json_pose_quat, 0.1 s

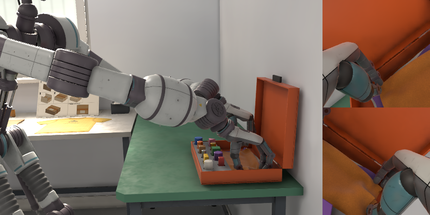R 935 118 34, 14 8 -99, 85 50 16, 53, tips 21 22 153, 30 94 154, 5 96 154. L 866 332 63, 15 4 -99, -95 -26 -16, 0, tips 20 -51 153, 30 -65 155, 6 -64 154. Camera 1138 -1027 461, -41 89 -18, 91 42 -4
{"right": {"position": [0.935, 0.118, 0.034], "rotation": [0.041, 0.495, 0.865, 0.068], "gripper": 0.053, "thumb": [0.021, 0.022, 0.153], "index": [0.030, 0.094, 0.154], "middle": [0.005, 0.096, 0.154]}, "left": {"position": [0.866, 0.332, 0.063], "rotation": [0.062, -0.793, 0.604, -0.049], "gripper": 0.000, "thumb": [0.020, -0.051, 0.153], "index": [0.030, -0.065, 0.155], "middle": [0.006, -0.064, 0.154]}}

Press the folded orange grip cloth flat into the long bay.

{"right": {"position": [0.935, 0.118, 0.033], "rotation": [0.042, 0.495, 0.865, 0.070], "gripper": 0.051, "index": [0.030, 0.093, 0.154], "middle": [0.005, 0.093, 0.154]}, "left": {"thumb": [0.021, -0.054, 0.152], "index": [0.030, -0.063, 0.154], "middle": [0.006, -0.063, 0.154]}}
